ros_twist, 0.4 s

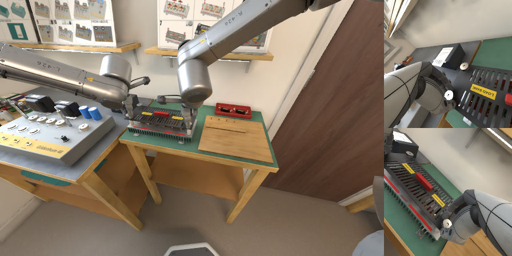R 546 -23 97, 0 1 -100, 100 -4 0, 19, tips 16 34 134, 26 67 135, 6 71 136, -11 47 60. L 632 234 95, -1 1 -100, -79 -62 0, 20, tips 16 -33 134, 26 -69 135, 7 -71 134, -11 -46 60. Base. Head -5 41. Camera 140 -5 422, 75 -6 -65, -8 -100 0

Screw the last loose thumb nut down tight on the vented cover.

right_twist: {linear: {x: 0.000, y: -0.001, z: 0.000}, angular: {x: 0.00, y: 0.00, z: 0.01}}
right_gripper: {position: 0.024}
right_thumb: {thumb_x: -0.002, thumb_y: -0.009, thumb_z: 0.001}
right_index: {index_x: 0.001, index_y: 0.011, index_z: 0.002}
right_middle: {middle_x: 0.000, middle_y: 0.010, middle_z: 0.000}
right_ring: {ring_x: 0.000, ring_y: 0.000, ring_z: 0.000}
left_twist: {linear: {x: 0.000, y: -0.001, z: 0.000}, angular: {x: 0.00, y: 0.00, z: 0.00}}
left_gripper: {position: 0.026}
left_thumb: {thumb_x: -0.002, thumb_y: 0.011, thumb_z: 0.001}
left_index: {index_x: 0.001, index_y: -0.011, index_z: 0.001}
left_middle: {middle_x: 0.000, middle_y: -0.012, middle_z: 0.002}
left_ring: {ring_x: 0.000, ring_y: 0.000, ring_z: 0.000}
cmd_vel: {linear: {x: 0.000, y: 0.000}, angular: {z: 0.000}}
head: {pan: 0.00, tilt: 0.00}
